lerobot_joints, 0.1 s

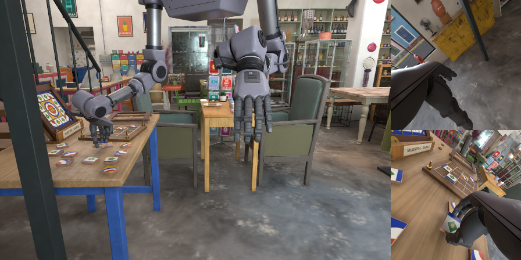R joints -7 5 79 -15 -103 148, 241 -383 820, 1 0 -100, -85 -52 -1, 43, tips 15 17 124, 23 75 126, 5 76 125, -11 40 60, -27 38 55. L joints -33 0 133 -19 -68 32, 281 320 1005, 0 0 -100, -86 -50 0, 96, tips 15 12 123, 26 -105 124, 5 -106 125, -16 -106 122, -40 -102 103. Torso joints 640. Base. Camera 783 589 1162, -75 -61 -27, -63 78 -1
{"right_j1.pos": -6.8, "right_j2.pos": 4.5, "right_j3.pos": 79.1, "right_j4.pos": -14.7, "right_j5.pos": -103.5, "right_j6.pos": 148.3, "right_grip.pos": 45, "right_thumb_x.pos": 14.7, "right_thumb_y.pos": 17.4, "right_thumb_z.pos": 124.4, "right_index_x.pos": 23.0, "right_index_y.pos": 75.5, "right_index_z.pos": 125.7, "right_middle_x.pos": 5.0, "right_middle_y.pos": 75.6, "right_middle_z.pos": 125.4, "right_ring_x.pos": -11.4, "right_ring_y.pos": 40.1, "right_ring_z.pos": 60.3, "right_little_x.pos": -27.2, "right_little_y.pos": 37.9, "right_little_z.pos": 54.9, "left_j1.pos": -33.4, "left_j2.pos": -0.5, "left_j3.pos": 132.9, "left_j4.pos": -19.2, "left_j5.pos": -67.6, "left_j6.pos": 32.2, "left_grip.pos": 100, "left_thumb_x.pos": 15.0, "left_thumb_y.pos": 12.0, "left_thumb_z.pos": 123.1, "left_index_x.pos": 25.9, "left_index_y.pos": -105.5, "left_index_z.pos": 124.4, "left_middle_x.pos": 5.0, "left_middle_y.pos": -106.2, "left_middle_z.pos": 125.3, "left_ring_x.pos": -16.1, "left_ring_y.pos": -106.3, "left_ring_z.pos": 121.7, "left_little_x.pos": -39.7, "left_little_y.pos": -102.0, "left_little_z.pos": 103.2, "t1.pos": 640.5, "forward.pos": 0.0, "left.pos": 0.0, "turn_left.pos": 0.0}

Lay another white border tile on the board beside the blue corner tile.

{"right_j1.pos": -17.5, "right_j2.pos": 12.1, "right_j3.pos": 94.7, "right_j4.pos": -6.5, "right_j5.pos": -107.9, "right_j6.pos": 148.6, "right_grip.pos": 30, "right_thumb_x.pos": 15.9, "right_thumb_y.pos": 32.2, "right_thumb_z.pos": 122.3, "right_index_x.pos": 22.1, "right_index_y.pos": 67.3, "right_index_z.pos": 124.6, "right_middle_x.pos": 5.0, "right_middle_y.pos": 68.5, "right_middle_z.pos": 123.8, "right_ring_x.pos": -11.4, "right_ring_y.pos": 40.1, "right_ring_z.pos": 58.2, "right_little_x.pos": -27.2, "right_little_y.pos": 38.4, "right_little_z.pos": 53.2, "left_j1.pos": -33.4, "left_j2.pos": -0.8, "left_j3.pos": 132.9, "left_j4.pos": -19.4, "left_j5.pos": -67.4, "left_j6.pos": 32.0, "left_grip.pos": 100, "left_thumb_x.pos": 15.0, "left_thumb_y.pos": 12.0, "left_thumb_z.pos": 123.1, "left_index_x.pos": 25.9, "left_index_y.pos": -105.4, "left_index_z.pos": 124.4, "left_middle_x.pos": 5.0, "left_middle_y.pos": -106.2, "left_middle_z.pos": 125.3, "left_ring_x.pos": -16.1, "left_ring_y.pos": -106.3, "left_ring_z.pos": 121.7, "left_little_x.pos": -39.7, "left_little_y.pos": -102.0, "left_little_z.pos": 103.2, "t1.pos": 640.5, "forward.pos": -0.1, "left.pos": 0.0, "turn_left.pos": 0.0}
